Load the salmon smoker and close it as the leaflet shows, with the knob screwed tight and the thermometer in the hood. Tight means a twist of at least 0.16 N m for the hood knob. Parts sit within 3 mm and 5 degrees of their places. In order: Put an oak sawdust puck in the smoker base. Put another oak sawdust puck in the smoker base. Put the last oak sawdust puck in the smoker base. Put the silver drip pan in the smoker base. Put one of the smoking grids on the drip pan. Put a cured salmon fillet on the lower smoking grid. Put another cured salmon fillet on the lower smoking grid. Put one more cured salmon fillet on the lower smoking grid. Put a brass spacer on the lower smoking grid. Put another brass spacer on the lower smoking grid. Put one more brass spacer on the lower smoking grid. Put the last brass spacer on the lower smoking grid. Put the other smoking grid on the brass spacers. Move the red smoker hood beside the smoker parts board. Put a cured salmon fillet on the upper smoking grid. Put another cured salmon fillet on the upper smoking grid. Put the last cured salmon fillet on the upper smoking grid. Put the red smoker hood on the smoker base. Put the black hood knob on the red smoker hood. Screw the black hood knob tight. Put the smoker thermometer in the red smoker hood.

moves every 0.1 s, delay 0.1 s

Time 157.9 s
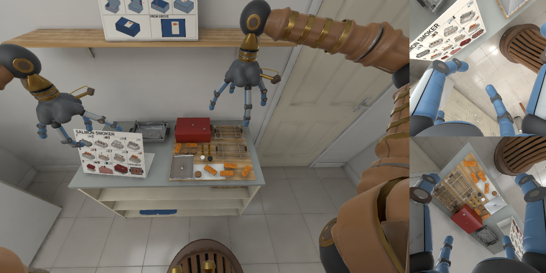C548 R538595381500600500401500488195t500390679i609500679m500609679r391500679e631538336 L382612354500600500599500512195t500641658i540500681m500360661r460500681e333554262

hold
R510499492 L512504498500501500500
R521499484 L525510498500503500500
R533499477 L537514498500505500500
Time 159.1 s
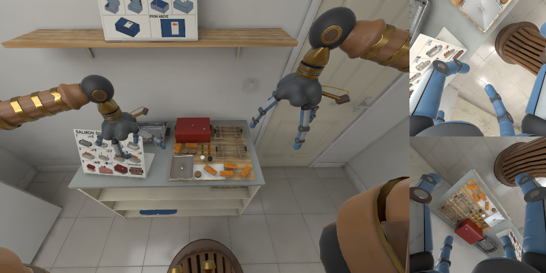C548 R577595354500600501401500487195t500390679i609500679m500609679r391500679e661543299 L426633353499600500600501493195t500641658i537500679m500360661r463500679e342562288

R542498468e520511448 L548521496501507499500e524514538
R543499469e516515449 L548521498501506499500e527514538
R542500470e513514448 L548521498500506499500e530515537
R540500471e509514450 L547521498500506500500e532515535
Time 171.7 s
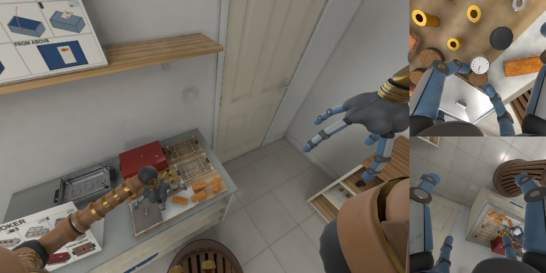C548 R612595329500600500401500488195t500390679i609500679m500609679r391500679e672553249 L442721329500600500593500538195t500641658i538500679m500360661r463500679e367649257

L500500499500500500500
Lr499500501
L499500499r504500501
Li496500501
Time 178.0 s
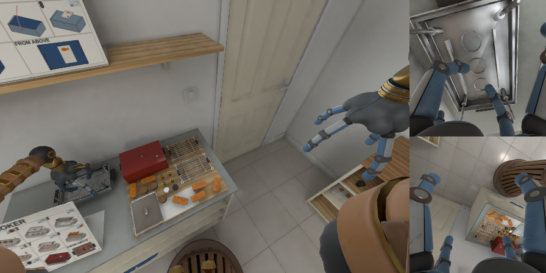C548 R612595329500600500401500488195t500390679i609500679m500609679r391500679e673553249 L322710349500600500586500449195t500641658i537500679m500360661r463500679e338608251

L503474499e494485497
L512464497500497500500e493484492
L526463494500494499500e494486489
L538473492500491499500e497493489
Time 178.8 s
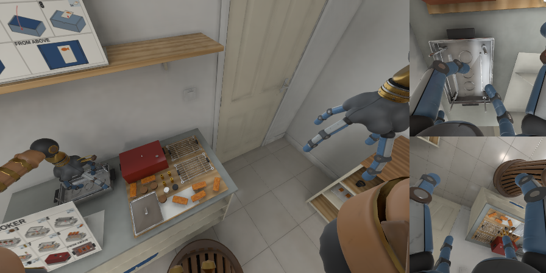C548 R612595329500600500401500488195t500390679i609500679m500609679r391500679e673553249 L344693346500600501594501466195t500641658i537500679m500360661r463500679e335603243

L554501490500487499500e506516500
L553501490500487499500e506515502
L553501490500488499500e508517506
L553501491500488499500e509519508
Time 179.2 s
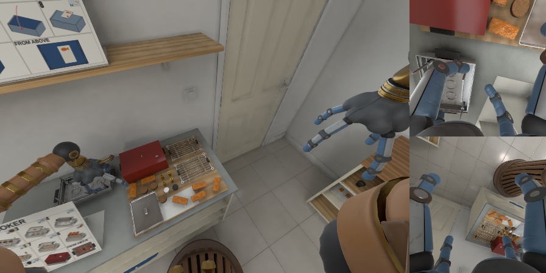C548 R612595329500600500401500488195t500390679i609500679m500609679r391500679e673553249 L371694341499600501599501488195t500641658i537500679m500360661r463500679e339611243

L553501491499488499500e510521510
L553501490499488499500e511522512
L553501490500488500500e513522514
L553501490500488500500e515524516
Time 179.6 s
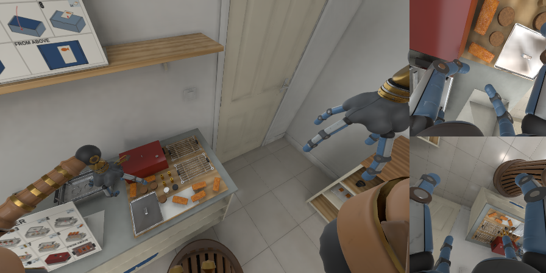C548 R612595329500600500401500488195t500390679i609500679m500609679r391500679e672553249 L391694338500600500600500505195t500641658i537500679m500360661r463500679e342618246

L553500490500488499500e517525517
L553501490500488499500e520526519
L552501491500488500500e522527521
L552503491500488500500e525528521
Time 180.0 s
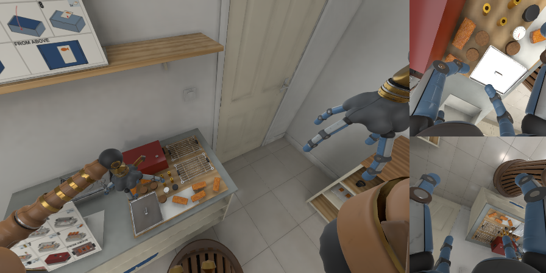C548 R612595329500600500401500488195t500390679i609500679m500609679r391500679e672553249 L415695334500600501597500525195t500641658i537500679m500360661r463500679e349630253

L551506491500488499500e528529519
L543518491500490499500e527527513
L533529493500493500500e523522506
L518529496500496500500e515514501
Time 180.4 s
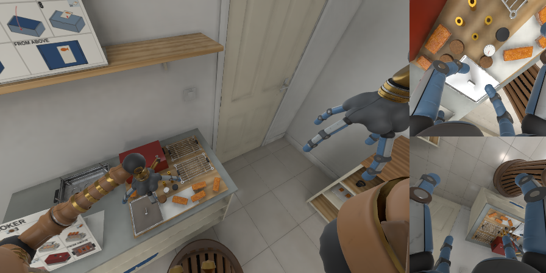C548 R612595329500600500401500488195t500390679i609500679m500609679r391500679e672553249 L438701330500600500590500543195t500641658i537500679m500360661r462500679e363644260

L506523497e506507497
L500512498
L498503499
hold
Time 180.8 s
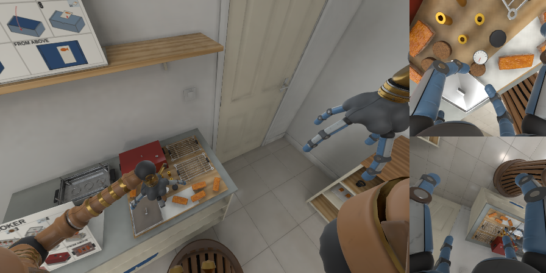C548 R612595329500600500401500488195t500390679i609500679m500609679r391500679e672553249 L442709329499600500589501545195t500641658i537500679m500360661r462500679e365646260

hold
hold
hold
hold
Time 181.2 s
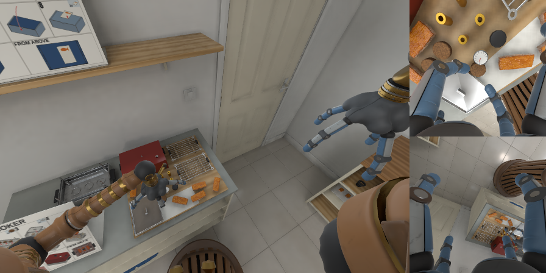C548 R612595329500600500401500488195t500390679i609500679m500609679r391500679e672553249 L442709329500600500589500545195t500641658i537500679m500360661r462500679e365646259

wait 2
L498508498
L498517497500499500500
L499520498e509511489
L499520499e514516485
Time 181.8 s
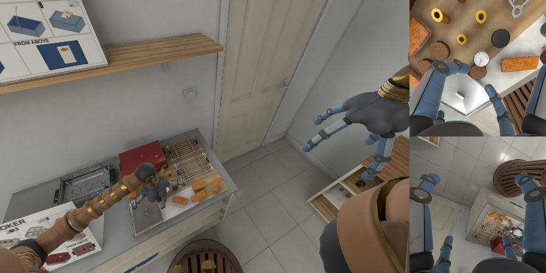C548 R612595329500600500401500488195t500390679i609500679m500609679r391500679e672553249 L442715329500600500589500546195t500641658i537500679m500360661r462500679e367649257

L499516499e510511489
L499512498
L499506499
hold
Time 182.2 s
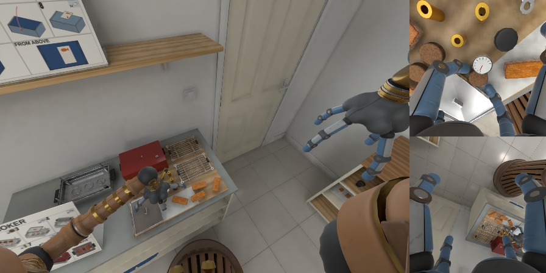C548 R612595329500600500401500488195t500390679i609500679m500609679r391500679e672553249 L441721329500600500589500546195t500641658i537500679m500360661r463500679e369652254

hold
hold
Li496500501r504500500
Lr504500501
hold
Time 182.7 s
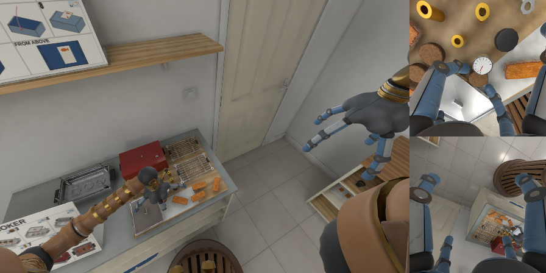C548 R612595329500600500401500488195t500390679i609500679m500609679r391500679e672553249 L441721329500600500589500546195t500641658i536500680m500360661r464500679e369652254

L500501498i496500501
Li496500501
Li496500500
Li496500500r501500500
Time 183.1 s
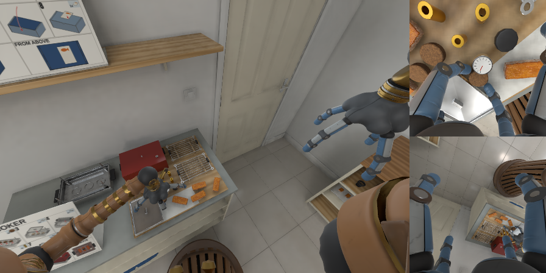C548 R612595329500600500401500488195t500390679i609500679m500609679r391500679e672553249 L441720329499600501589500546195t500641658i533500681m500360661r466500680e369652254

Lr502500500
Li499500501r501500500
hold
Lr500500501
Li498500500r501500500
hold
Lr501500500
hold
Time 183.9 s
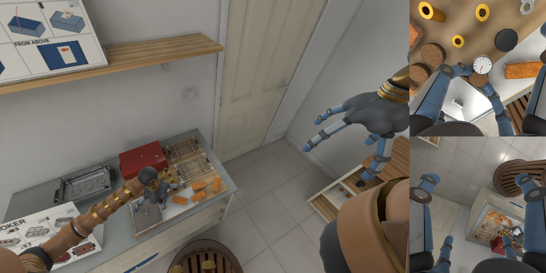C548 R612595329500600500401500488195t500390679i609500679m500609679r391500679e672553249 L441720329499600501589500546195t500641658i529500681m500360661r468500680e369652254

Li499500500r502500500
hold
L500501499r501500501
L499495499
L499487499
L499479498
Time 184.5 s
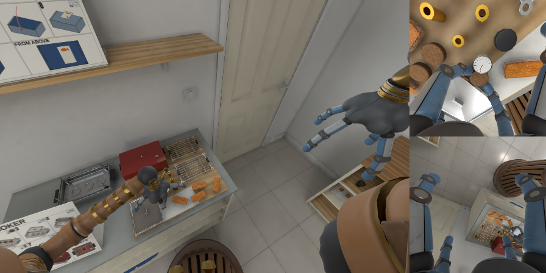C548 R612595329500600500401500488195t500390679i609500679m500609679r391500679e672553249 L441718329500600500589500546195t500641658i528500681m500360661r469500681e369652254

L500475498
L500477499
L500482499e498497507
L499489499
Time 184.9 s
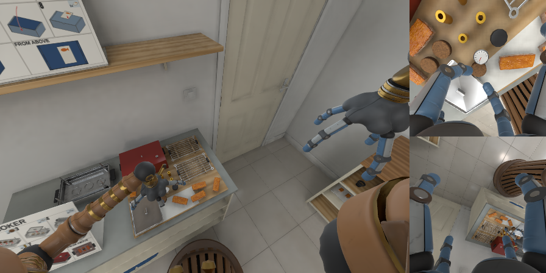C548 R612595329500600500401500488195t500390679i609500679m500609679r391500679e672553249 L442709329500600500589500546195t500641658i528500681m500360661r469500681e369651255

hold
hold
L499500499
Li504500500r496500500
hold
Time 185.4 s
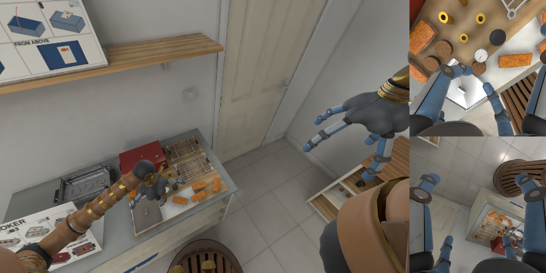C548 R612595329500600500401500488195t500390679i609500679m500609679r391500679e672553249 L441707329500600500589500546195t500641658i528500681m500360661r469500681e368650256

hold
Li504500500r496500500
Li504500500r496500500
hold
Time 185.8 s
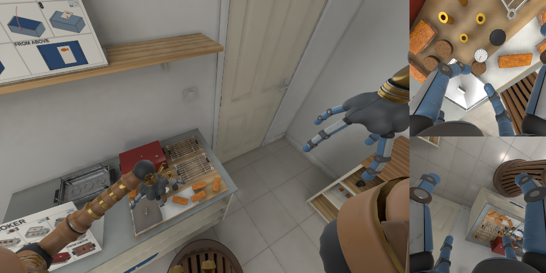C548 R612595329500600500401500488195t500390679i609500679m500609679r391500679e672553249 L441707329500600500589500546195t500641658i533500681m500360661r464500681e368650256

Li504500500r497500500
Li504500499r498500499
hold
Li501500499r500500499
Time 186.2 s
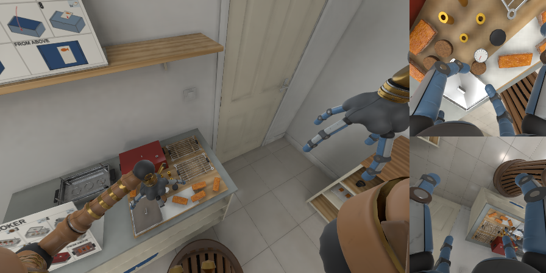C548 R612595329500600500401500488195t500390679i609500679m500609679r391500679e672553249 L441707329500600500589500546195t500641658i537500680m500360661r461500681e368650256

Li500500499r502500499
Li499500499r502500499
hold
L499501499
L500509499
L500518498
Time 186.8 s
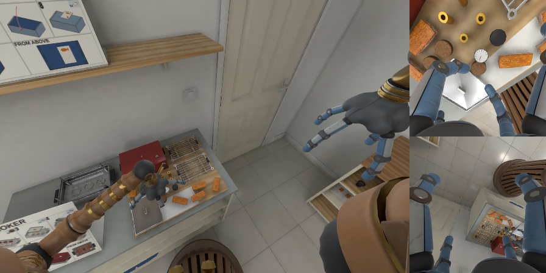C548 R612595329500600500401500488195t500390679i609500679m500609679r391500679e672553249 L441708329500600500589500546195t500641658i537500679m500360661r463500679e368650256

L500523498
L500524499
L500519499500501499500
L499512499
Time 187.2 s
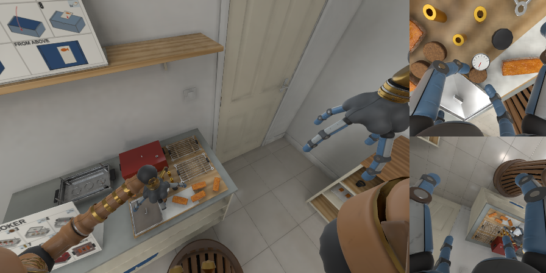C548 R612595329500600500401500488195t500390679i609500679m500609679r391500679e672553249 L442718329500600500589500546195t500641658i537500679m500360661r463500679e370652254

L499508499
L499507499e505506495
L499504499e506506495
hold
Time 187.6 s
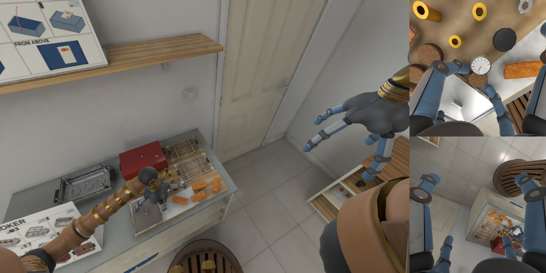C548 R612595329500600500401500488195t500390679i609500679m500609679r391500679e672553249 L442721329500600500589500545195t500641658i537500678m500360661r463499679e371653253

Li500501501
hold
Li500502501
L499501499
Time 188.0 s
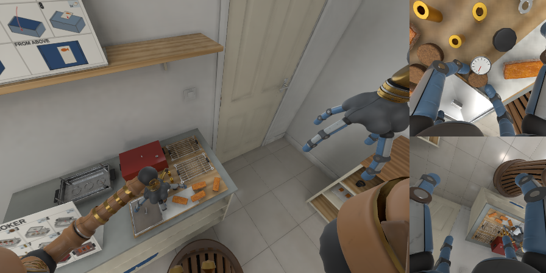C548 R612595329500600500401500488195t500390679i609500679m500609679r391500679e672553249 L442721329500600500589500545195t500641658i537500679m500360661r463499679e371654252

L499498499
L499498499i501500500
hold
hold
Li496500501r504500501
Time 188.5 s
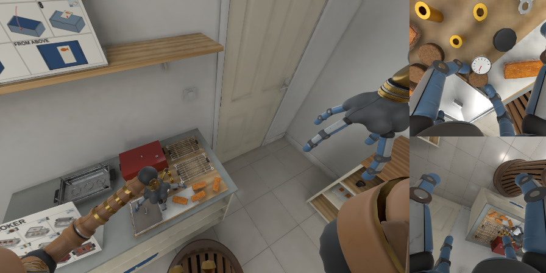C548 R612595329500600500401500488195t500390679i609500679m500609679r391500679e672553249 L442720329500600500589500545195t500641658i537500679m500360661r463500679e371654252

hold
L499499499
Li496500501r504500501
Li496500501r504500501
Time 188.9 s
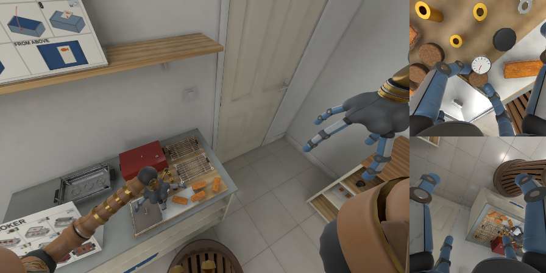C548 R612595329500600500401500488195t500390679i609500679m500609679r391500679e672553249 L442720329500600500589500545195t500641658i534500680m500360661r466500680e371654252

hold
Li496500500r504500500
Li496500500r504501500
Li496500500r504500500
Lr504501500
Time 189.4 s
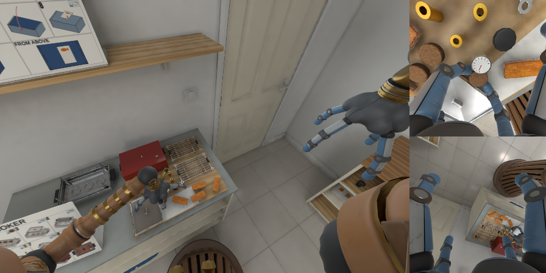C548 R612595329500600500401500488195t500390679i609500679m500609679r391500679e672553249 L442720329500600500589500545195t500641658i530500681m500360661r471500682e371654252

Li496499500
Lr504501500
L500500499i496499500
L500494499r504501500
L499486499i496499500
L499478499r505501499
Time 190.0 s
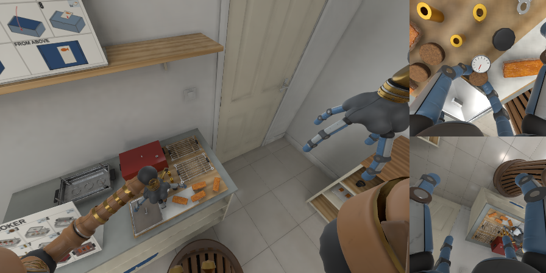C548 R612595329500600500401500488195t500390679i609500679m500609679r391500679e672553249 L442719329500600500589500545195t500641658i529500683m500360661r471500683e371654252

L499475498
L499477499
L499482499e499498507
L500490499e499498506
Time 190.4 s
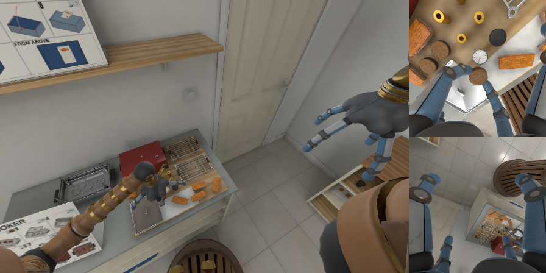C548 R612595329500600500401500488195t500390679i609500679m500609679r391500679e672553249 L442709329500600500589500545195t500641658i529499684m500360661r472501684e371653253

hold
L499500499
hold
L498499499
L493494500500501500500
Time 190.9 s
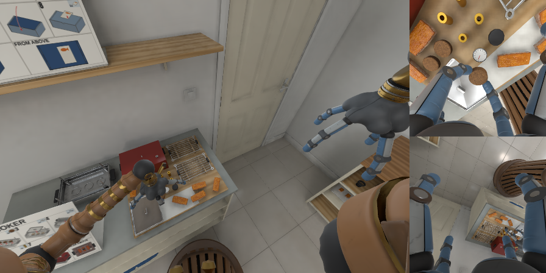C548 R612595329500600500401500488195t500390679i609500679m500609679r391500679e672553249 L442706329500600500589500545195t500641658i530499684m500360661r472501684e370653254

L484489501500503500500
L470490504500507500500
L457493507500511500500e473476492
L450494508500512500500e470472490
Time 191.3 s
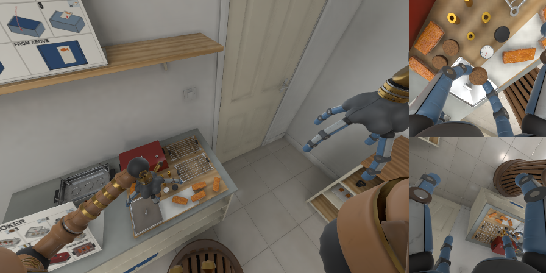C548 R612595329500600500401500488195t500390679i609500679m500609679r391500679e672553249 L435703330500600500592500540195t500641658i530499684m500360661r472501684e366649253

L449493508500512500500e472472489
L449493508500512500500e474472489
L449493508500512500500e477473489
L449493508500512500500e480474489
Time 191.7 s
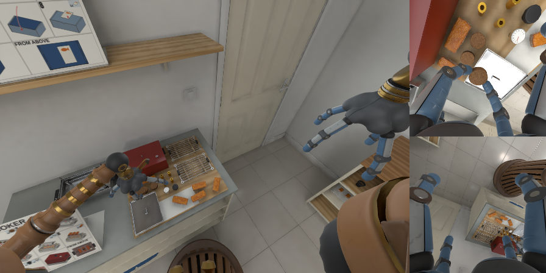C548 R612595329500600500401500488195t500390679i609500679m500609679r391500679e672553249 L413700334500600500598500521195t500641658i530499684m500360661r472501684e354636249

L450493508500512500500e482475491
L449493508501512500500e483475492
L449493508501512500500e485476493
L449493508500512500500e487477495
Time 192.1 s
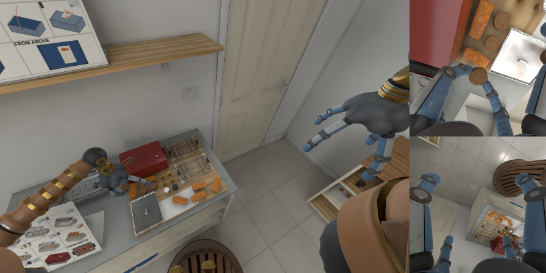C548 R612595329500600500401500488195t500390679i609500679m500609679r391500679e672553249 L390697338500600500600500502195t500641658i530499684m500360661r472501684e345624244

L449493508500512500500e489478497
L450493508501513501500e490479498
L450493508501513501500e490479499
L450493507500512500500e491480502
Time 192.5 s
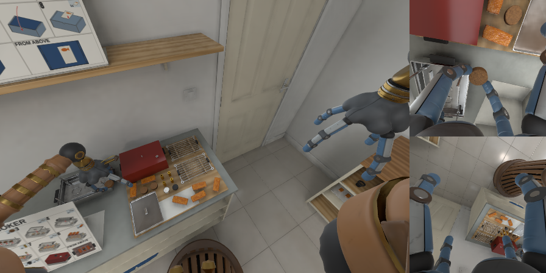C548 R612595329500600500401500488195t500390679i609500679m500609679r391500679e673553249 L368695342500600500598500482195t500641658i530499684m500360661r472501684e340615242

L450493508500512500500
L450493508501512501500
L451496508501512501500
L452503508500512501500e497489511
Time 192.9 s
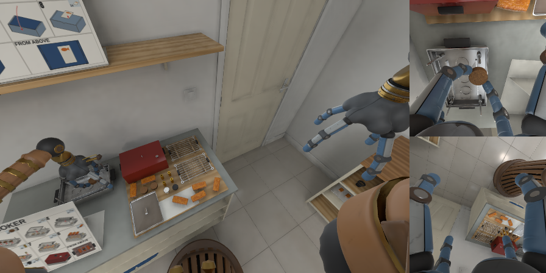C548 R612595329500600500401500488195t500390679i609500679m500609679r391500679e673553249 L342692347501600500592499461195t500641658i530499684m500360661r472501684e337606244

L455514507500511501500e499494514
L466527505501508501500e503505513
L478535503501505501500
L490532501501503501500
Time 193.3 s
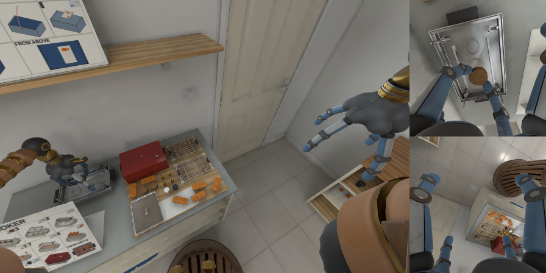C548 R612595329500600500401500488195t500390679i609500679m500609679r391500679e673553249 L326698350501600500586499448195t500641658i530499684m500360661r472501684e337605249

L498523499
L501511499
hold
L501500499500500501500
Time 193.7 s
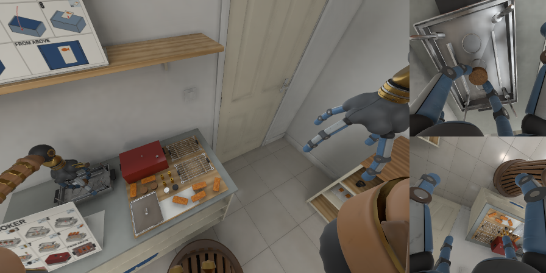C548 R612595329500600500401500488195t500390679i609500679m500609679r391500679e673553248 L323709350501600500584499446195t500641658i530499684m500360661r472501684e339611251

hold
hold
L501499499
L501503499
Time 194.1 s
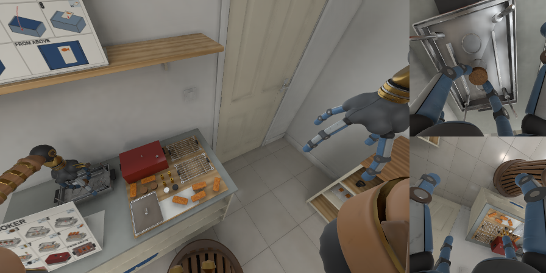C548 R612595329500600500401500488195t500390679i609500679m500609679r391500679e673553249 L323709350500600500584500446195t500641658i530499684m500360661r472501684e339611251

L501511498
L501518499
L501521500e504508507
L501520499
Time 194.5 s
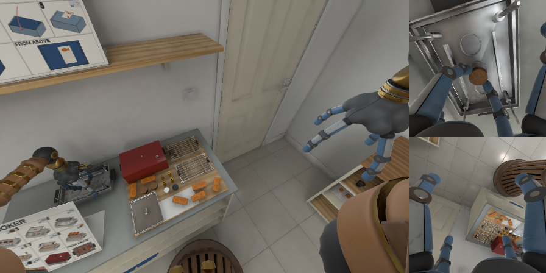C548 R612595329500600500401500488195t500390679i609500679m500609679r391500679e673553249 L323714350500600500584500446195t500641658i530499684m500360661r472501684e340613252

L500513499
L500507499
hold
hold
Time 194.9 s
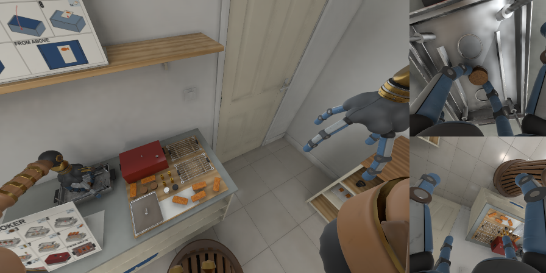C548 R612595329500600500401500488195t500390679i609500679m500609679r391500679e673553248 L323720350500600500584500446195t500641658i529499684m500360661r472502684e342615253

hold
hold
Li504500500r496500500
hold
